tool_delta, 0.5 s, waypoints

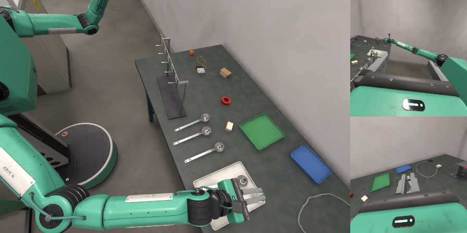R 307 530 59, 97 15 18, 18 0 -98, 12. L -231 274 753, 18 7 -98, -98 -11 -19, 110. Base. Camera 773, 7 84 54, 100 -8 0

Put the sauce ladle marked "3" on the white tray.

R476502516500502500488 L500500500500500500500 B500500500
